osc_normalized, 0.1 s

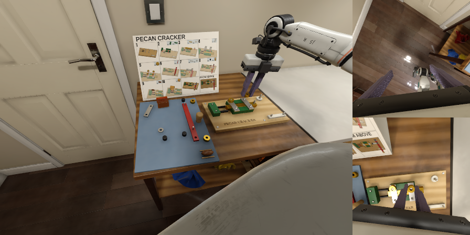R 417 -572 79, 0 0 -100, -56 -83 0, 24. L 347 349 190, 0 0 -100, 33 -94 0, 128. Base. Head -29 46. Camera 140 -40 439, 61 -34 -72, -49 -87 0

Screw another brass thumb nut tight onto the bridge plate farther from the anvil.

[-0.001, 0.004, -0.007, 0.000, 0.000, 0.000, 0.84, 0.000, 0.000, 0.000, 0.000, 0.000, 0.000, -1.00, 0.000, 0.000, 0.000, 0.000, 0.000]
